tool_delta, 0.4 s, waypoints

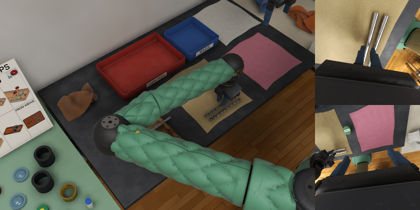R 455 803 1008, 0 100 0, 78 0 62, 110. L 261 1054 790, 0 100 0, 62 0 -79, 17. Base. Camera 1091, 0 81 59, 100 0 0

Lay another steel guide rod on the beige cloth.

R500500500 L489497486500500500515 B500500500
